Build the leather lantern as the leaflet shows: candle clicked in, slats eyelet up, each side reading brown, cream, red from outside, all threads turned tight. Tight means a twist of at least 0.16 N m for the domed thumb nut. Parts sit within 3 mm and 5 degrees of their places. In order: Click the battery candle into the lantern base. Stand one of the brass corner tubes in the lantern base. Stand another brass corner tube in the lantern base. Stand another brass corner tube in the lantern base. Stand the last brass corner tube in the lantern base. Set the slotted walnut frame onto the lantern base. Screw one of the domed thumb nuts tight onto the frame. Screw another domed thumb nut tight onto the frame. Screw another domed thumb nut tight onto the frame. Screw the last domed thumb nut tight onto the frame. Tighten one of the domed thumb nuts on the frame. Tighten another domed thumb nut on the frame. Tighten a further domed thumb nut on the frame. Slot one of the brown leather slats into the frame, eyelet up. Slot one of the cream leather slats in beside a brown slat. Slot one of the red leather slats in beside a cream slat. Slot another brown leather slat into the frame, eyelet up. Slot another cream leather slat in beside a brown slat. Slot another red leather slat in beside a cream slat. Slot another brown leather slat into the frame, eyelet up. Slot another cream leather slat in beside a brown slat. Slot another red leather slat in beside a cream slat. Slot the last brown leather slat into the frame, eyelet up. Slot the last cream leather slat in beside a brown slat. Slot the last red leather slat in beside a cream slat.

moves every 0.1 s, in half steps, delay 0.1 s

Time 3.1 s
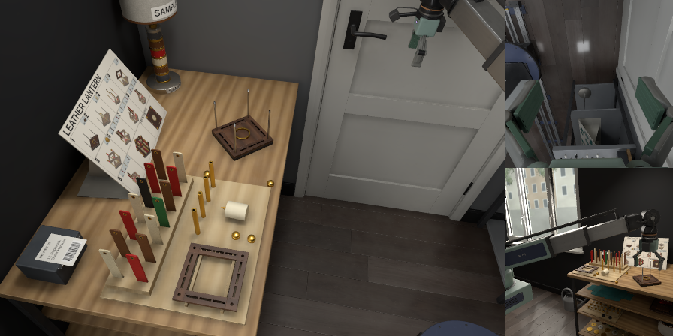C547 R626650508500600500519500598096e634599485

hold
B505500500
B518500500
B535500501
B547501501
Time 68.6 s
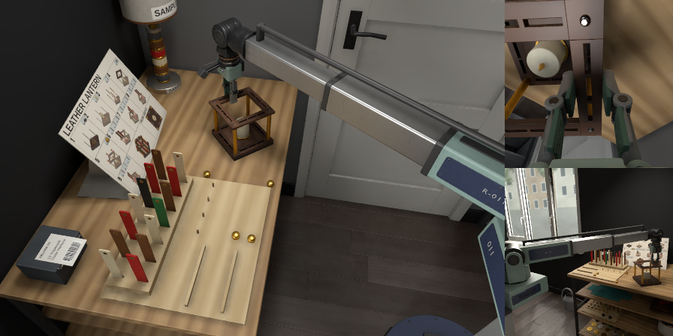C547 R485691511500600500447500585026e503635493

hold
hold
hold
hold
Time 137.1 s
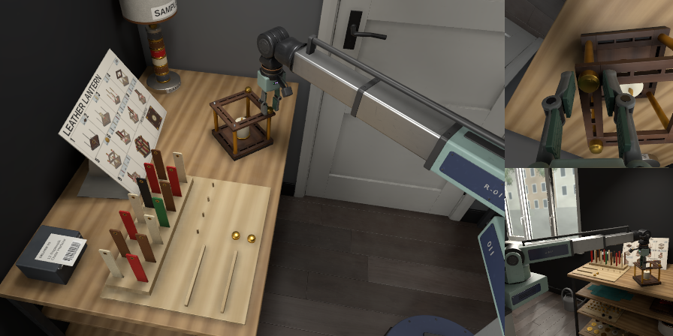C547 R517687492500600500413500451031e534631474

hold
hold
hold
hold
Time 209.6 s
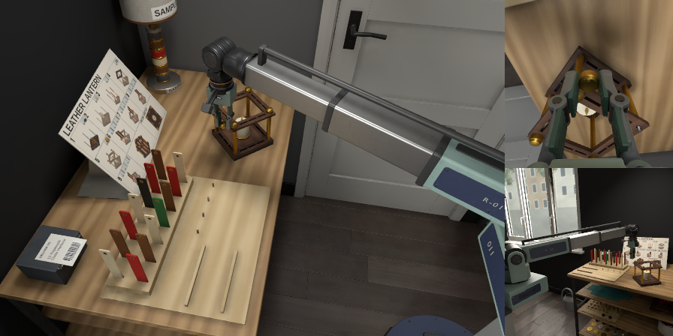C547 R481682469500600500405500530022e502627453

R482484564500448500500
R482484564500448500500
R480484565500448500500
R480484565500448500500
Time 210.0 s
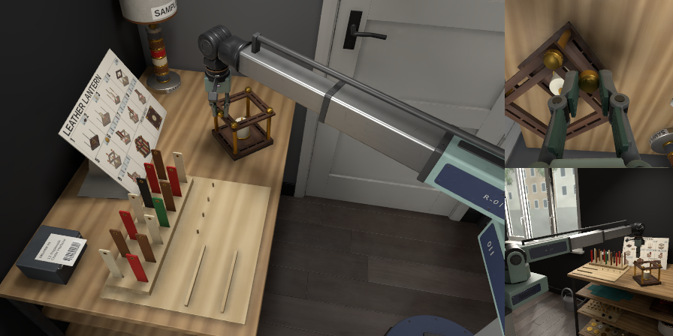C547 R478679481500600500400500498022e497624465

R480484565500446500500
R482484564500446500500
R483486566500448500500
R482492564501448502500
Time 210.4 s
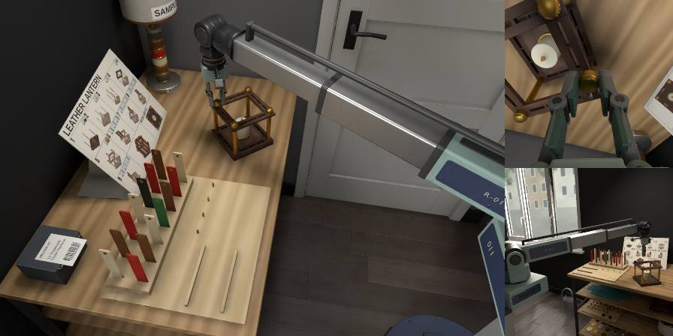C547 R475677490501600500404500472022e495623473

R482504564501448502500
R481520560500452500500
R486538545500464500500
R491550527
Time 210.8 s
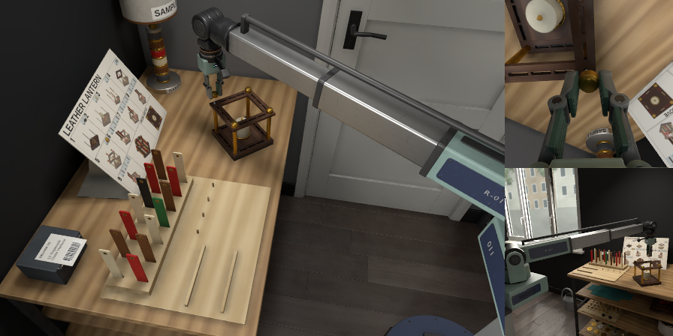C547 R472678500500600500416500446022e492622483

R498542511
hold
hold
hold
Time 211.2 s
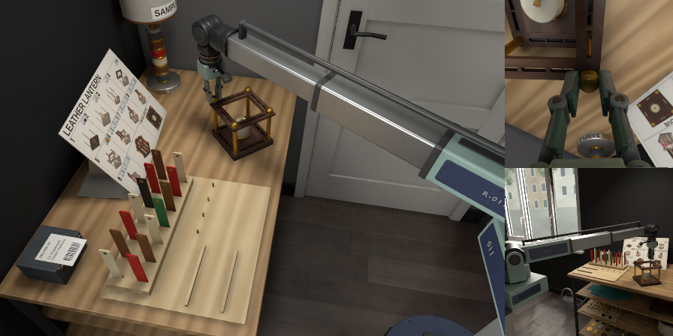C547 R472684502500600500419500441022e490628486

hold
R500502500
R500504500
R500510500
R500514500
R500514500500498500500
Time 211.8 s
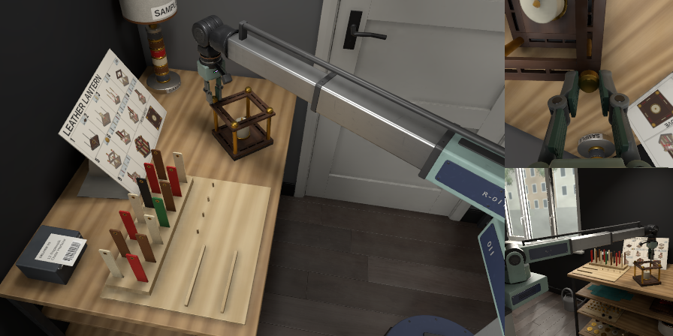C547 R472685502500600500419500441022e491629486

R500514500500506500500
R500508500500546500500
R500506500500592500500
R500502500500628500500
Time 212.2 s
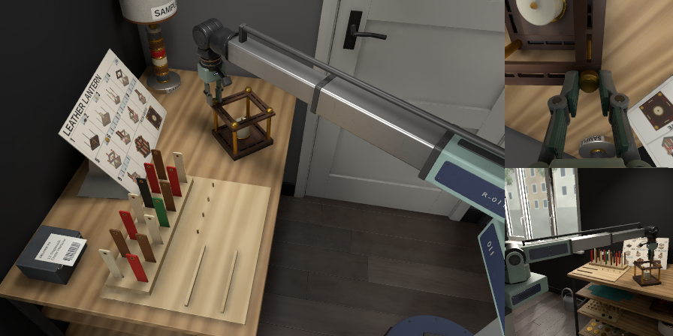C547 R472687502500600500413500451022e491631486

R500502500500642500500
R500502500500648500500
R500502500500650500500
R500502500499652498500
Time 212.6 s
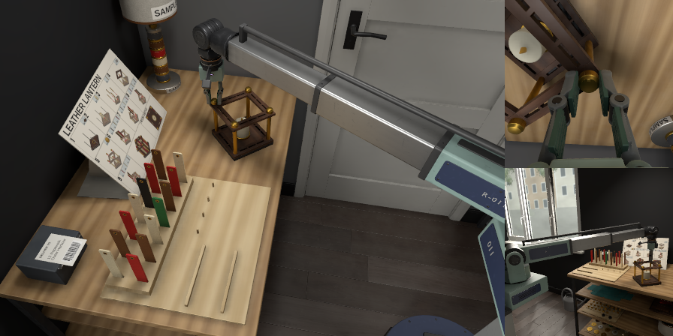C547 R472687502500600500401500516022e491631486

R500502500499652498500
R500502500499650498500
R500502500499650498500
R500502500499650498500
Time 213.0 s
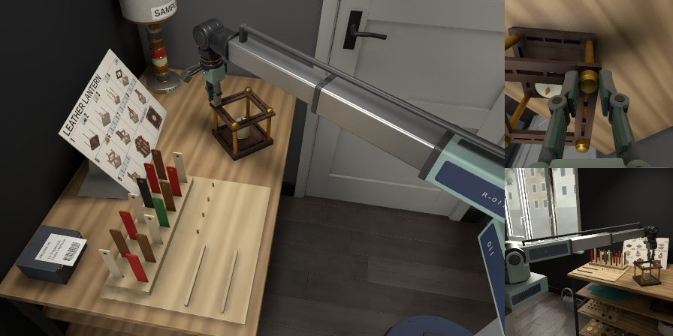C547 R472687502500600500445500584022e491631486

R498502501499652498500
R498502501499652498500
R498502501499652498500
R498502501500650500500
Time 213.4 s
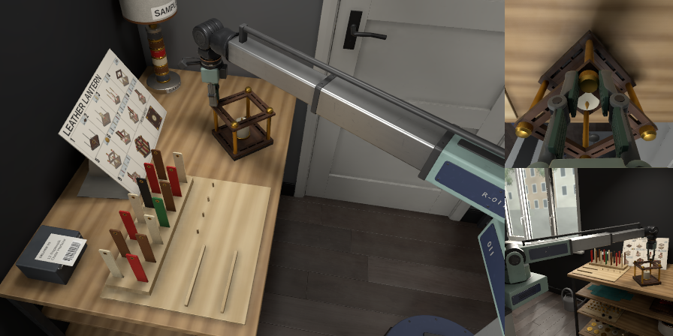C547 R472687502500600500525500597022e491631486

R498502501500650500500
R498502501502650499500
R498502501502652499500
R500502500502652499500
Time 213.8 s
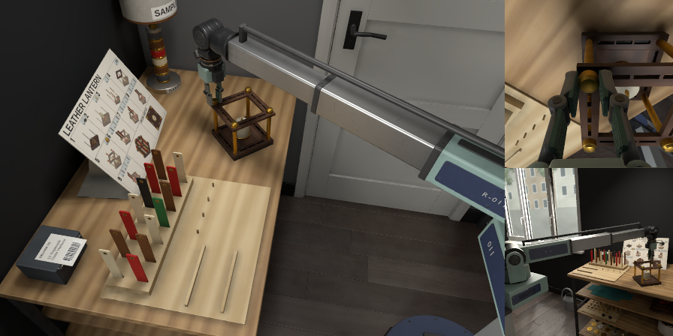C547 R472687502500600500588500547022e491631486

R500502500500652500500
R500502500500652500500
R500502500499650498500
R500502500499650498500
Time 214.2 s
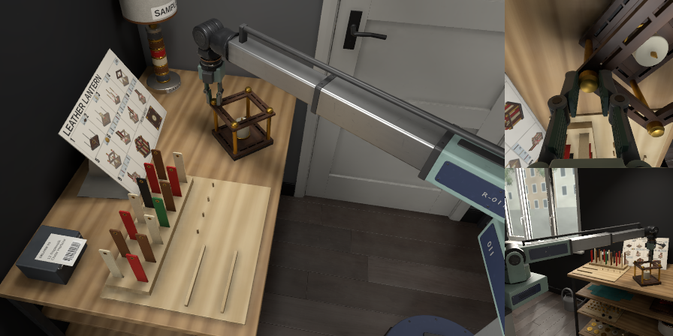C547 R472687502500600500594500465022e491631486

R500502500499650498500
R500502500499652498500
R500502500499652498500
R500502500499652498500
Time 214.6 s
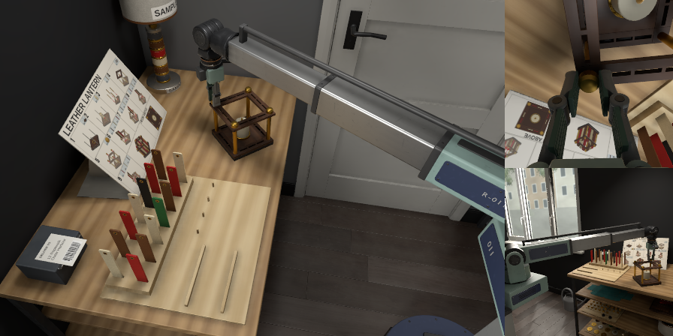C547 R472687502500600500528500404022e491631486

R500502500499644498500
R500500500499604498500
R500500500500560500500
hold
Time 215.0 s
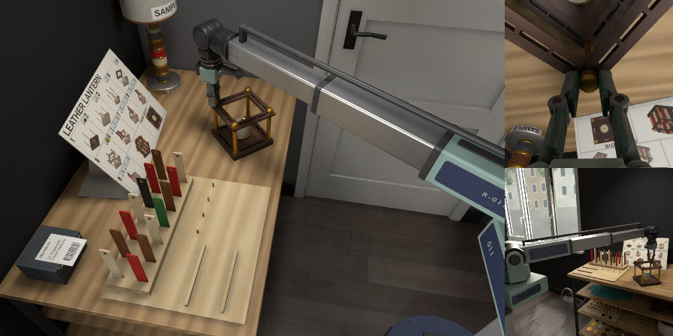C547 R472687502500600500462500408022e491631486

hold
hold
hold
R500500500500500500510
R500500500500500500509
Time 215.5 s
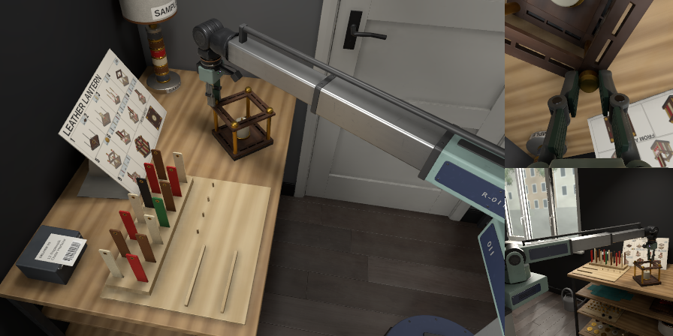C547 R472687502500600500452500412022e491631486

hold
hold
hold
hold
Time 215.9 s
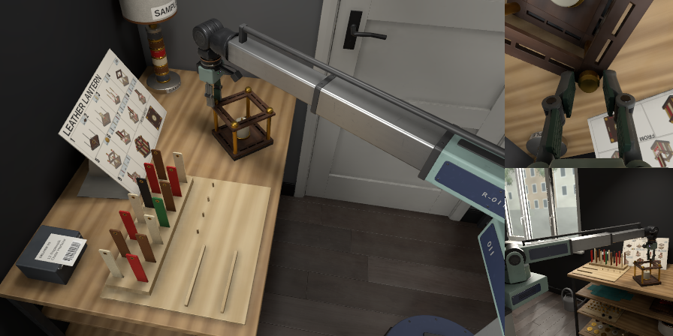C547 R472687502500600500452500412031e491631486

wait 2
R500500500500454500500
R500500500500406500500
R500500500500368500500
R500500500500354500500
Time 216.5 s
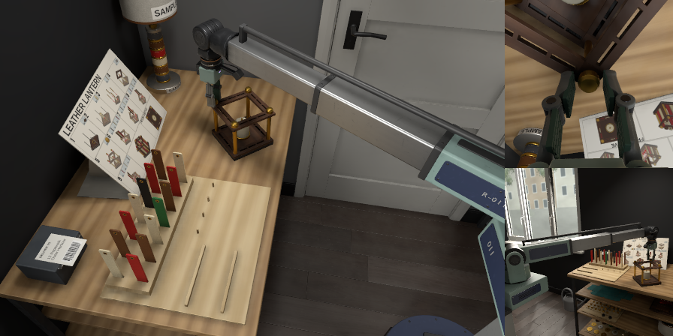C547 R472687502500600500470500405031e491631486

R500500500500352500500
R500500500500350500500
R500500500500350500500
R500500500500348500500
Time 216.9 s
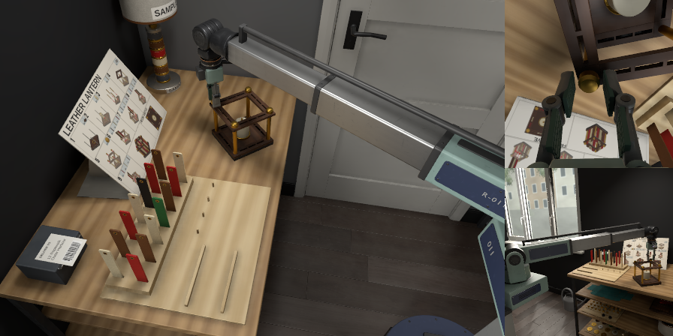C547 R472687502500600500548500412031e491631486

R500500500498348501500
R500502500498350501500
R500502500498350501500
R500500500500350500500
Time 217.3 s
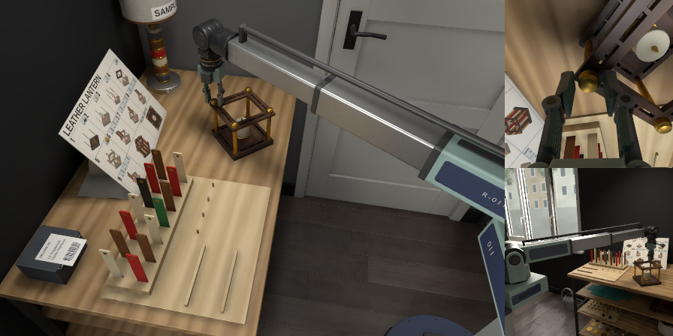C547 R472687502500600500597500477031e491631486

R500500500500348500500
R500500500500348500500
R500500500500348500500
R500500500500350500500
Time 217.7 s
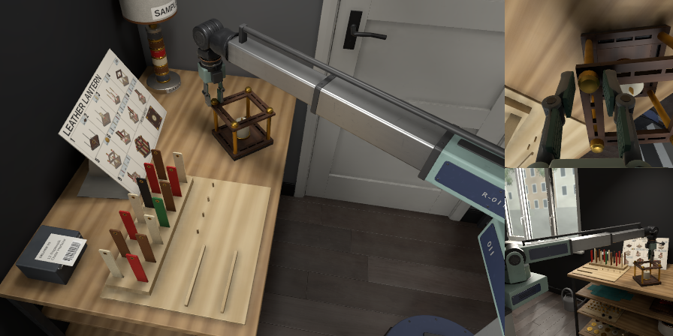C547 R472687502500600500583500556031e491631486

R500500500500350500500
R500500500500350500500
R500500500500350500500
R500500500500348500500
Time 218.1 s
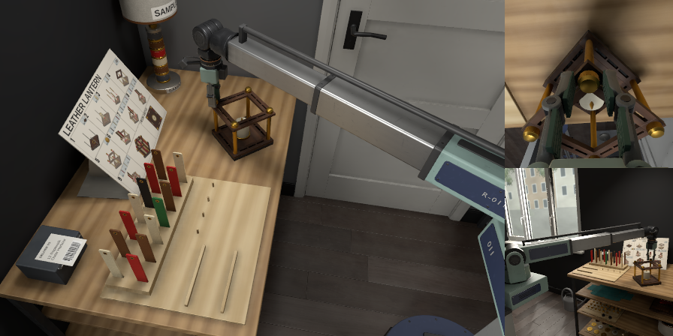C547 R472687502500600500514500599031e491631486

R500500500498348501500
R500500500498348501500
R500500500498350501500
R500500500500350500500
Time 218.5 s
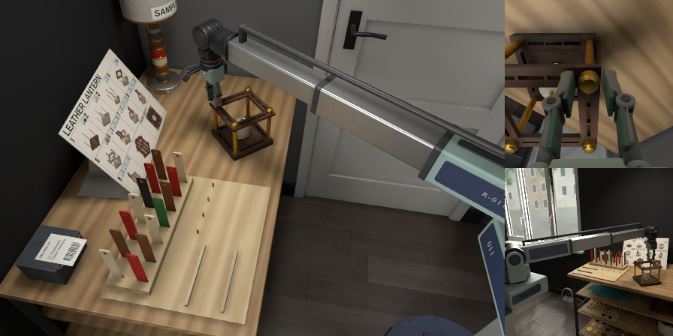C547 R472687502500600500436500577031e491631486

R500500500501350502500
R500500500501348502500
R500500500500348500500
R500500500500356500500
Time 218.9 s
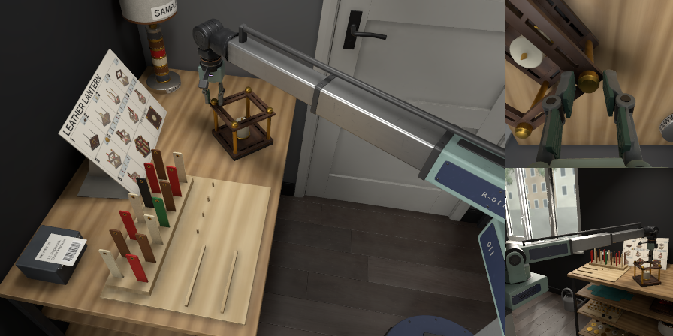C547 R472687502500600500400500494031e491631486

R500500500500396500500
R500500500500440500500
hold
R500500500500494500481
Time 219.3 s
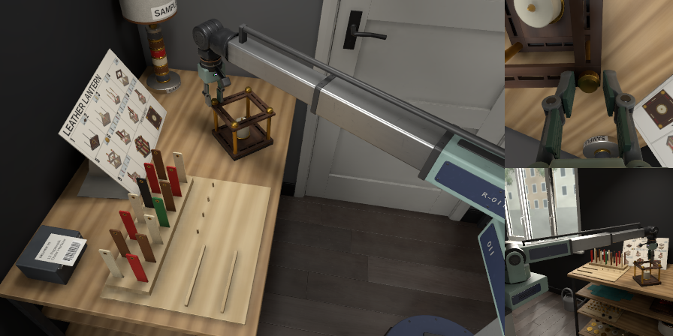C547 R472687502500600500418500443031e491631486

hold
hold
hold
hold
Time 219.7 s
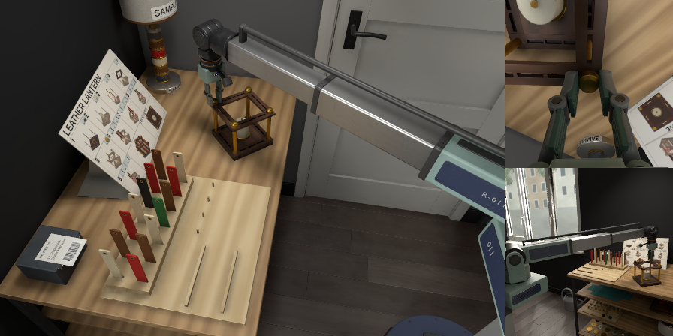C547 R472687502500600500419500441022e491631486

hold
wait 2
R500500500500546500500
R500500500500592500500
R500500500500630500500
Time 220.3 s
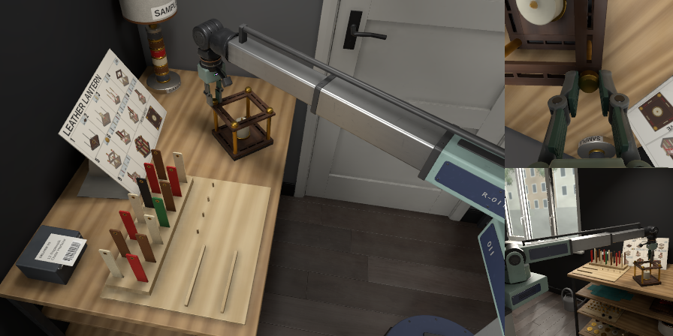C547 R472687502500600500417500444021e491631486

R500500500500644500500
R500500500500650500500
R500500500500652500500
R500500500500652500500
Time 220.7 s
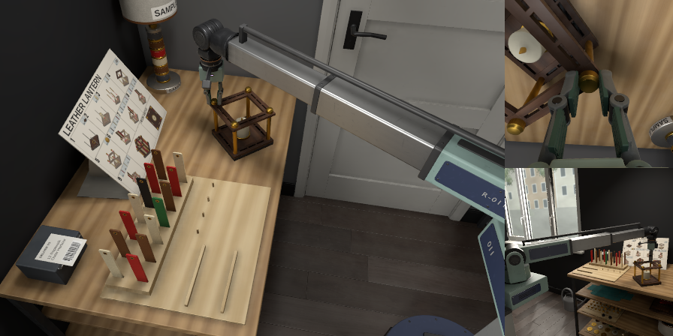C547 R472687502500600500403500526021e491631486

R500500500500650500500
R500500500500650500500
R500500500500650500500
R500500500500652500500
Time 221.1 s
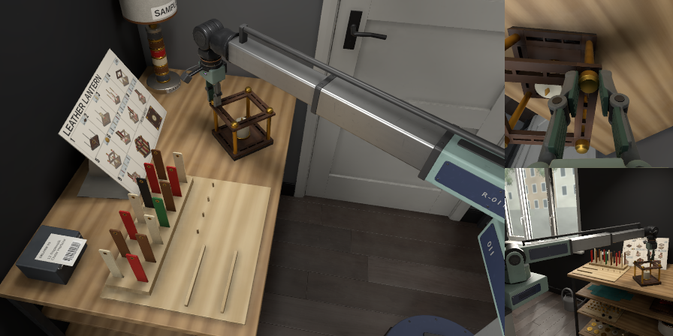C547 R472687502500600500445500584021e491631486

R500500500499652498500
R500500500499652498500
R500500500500650500500
R500500500500650500500
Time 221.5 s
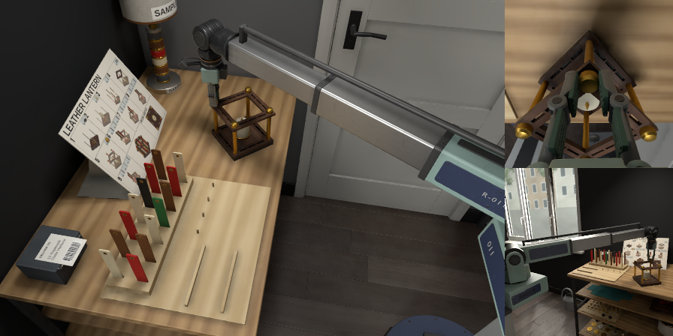C547 R472687502500600500525500597021e491631486

R500500500500650500500
R500500500500652500500
R500500500500652500500
R500500500500652500500
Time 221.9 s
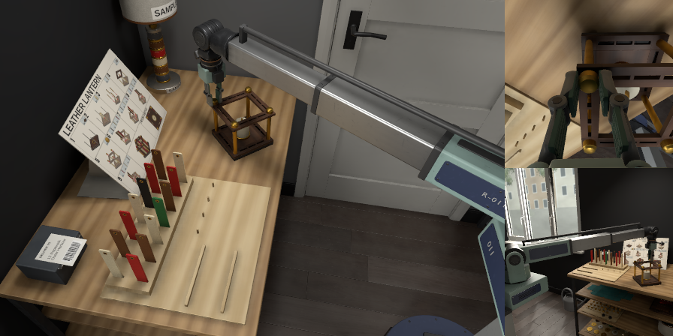C547 R472687502500600500588500547021e491631486

R500500500500650500500
R500500500500650500500
R500498500500650500500
R500498500500652500500
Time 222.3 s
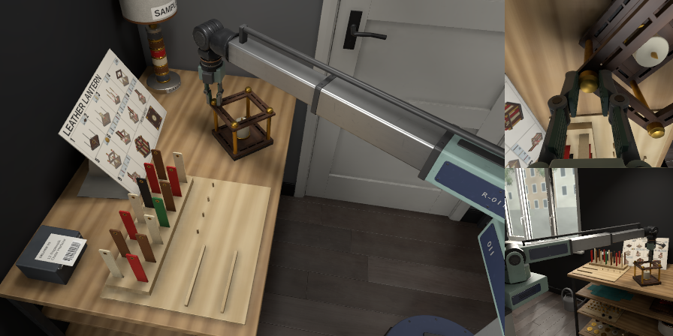C547 R472687502500600500594500466021e491631486

R500498500500652500500
R500498500499652498500
R500498500499652498500
R500498500500650500500
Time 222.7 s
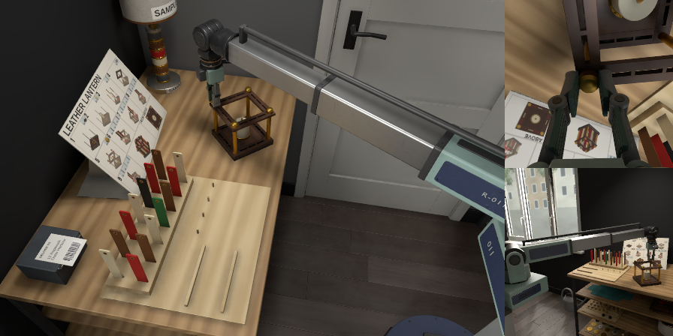C547 R472687502500600500528500404021e491631486

R500498500500644500510
R500500500500604500509
R500500500500560500500
hold
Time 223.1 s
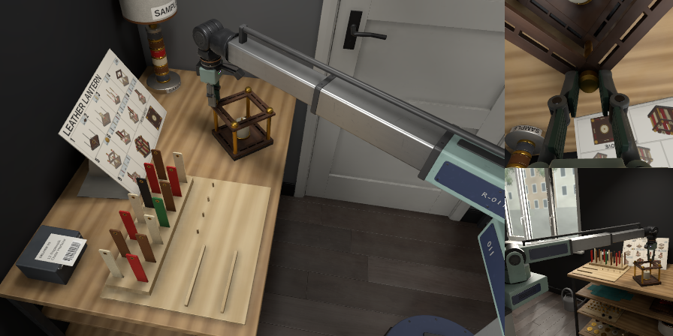C547 R472687502500600500462500408026e491631486

hold
hold
hold
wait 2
R500500500500454500500
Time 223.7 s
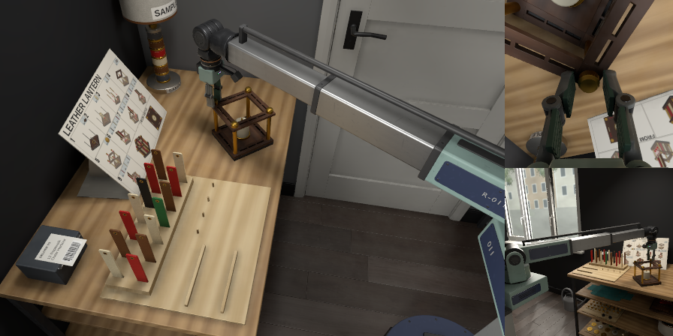C547 R472687502500600500452500412031e491631486

R500500500500408500500
R500500500500368500500
R500500500500354500500
R500500500500350500500
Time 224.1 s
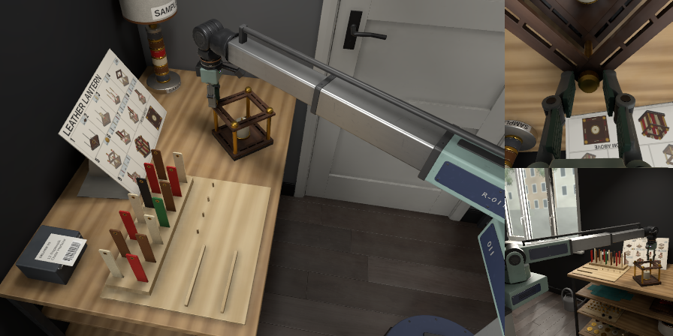C547 R472687502500600500488500401031e491631486

R500500500500350500500
R500500500500350500500
R500500500500350500500
R500500500500350500500
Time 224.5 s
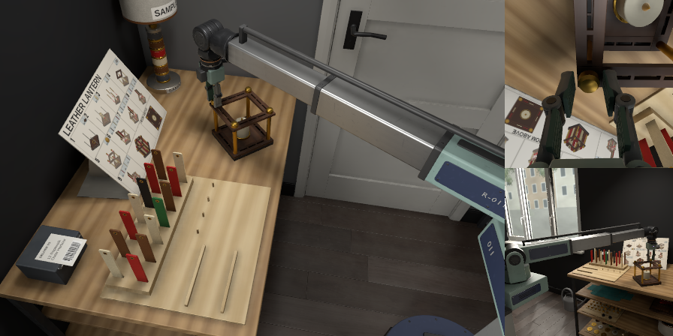C547 R472687502500600500565500424031e491631486

R500500500500350500500
R500500500500348500500
R500500500500348500500
R500500500500348500500
